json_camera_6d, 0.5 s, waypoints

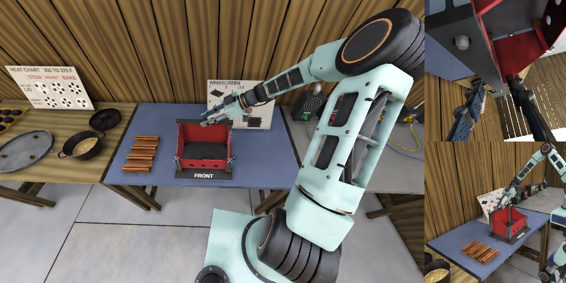R -32 -105 714, -83 31 47, -3 81 -58, 44. Head 11 54. Camera 729, 0 -59 -81
{"arm": {"position": [-0.032, -0.105, 0.714], "rotation": [0.561, 0.495, 0.663, -0.029, 0.812, -0.582], "gripper": 0.044}, "head": [0.192, 0.944]}

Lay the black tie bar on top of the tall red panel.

{"arm": {"position": [-0.012, -0.138, 0.668], "rotation": [0.563, 0.495, 0.662, -0.029, 0.813, -0.582], "gripper": 0.044}, "head": [0.192, 0.943]}
